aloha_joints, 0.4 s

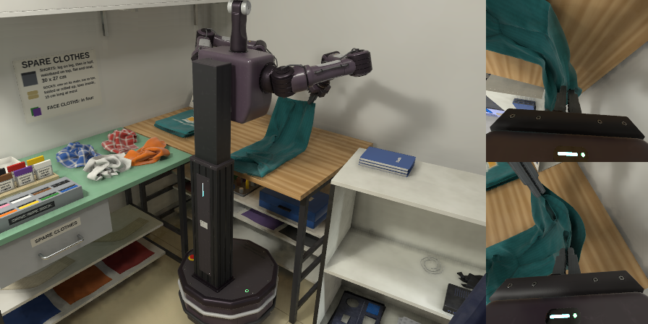R joints 111 46 -112 103 -48 19 84, 536 -84 1044, 16 50 -85, 94 -33 -1, 4. L joints 109 46 -110 104 -49 17 85, 533 76 1043, 17 -50 -85, 94 34 -1, 3. Torso joints 759. Base. Camera -1239 -1103 1661, 70 57 -43, 64 -77 2
[1.900, 0.798, -1.916, 1.816, -0.850, 0.293, 1.479, 0.03, 1.936, 0.802, -1.963, 1.806, -0.831, 0.324, 1.464, 0.04, 0.759, 0.000, 0.000, 0.000]

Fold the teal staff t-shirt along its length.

[1.859, 0.793, -1.950, 1.812, -0.799, 0.255, 1.460, 0.00, 1.893, 0.796, -1.992, 1.801, -0.784, 0.286, 1.445, 0.05, 0.785, 0.000, 0.000, 0.000]
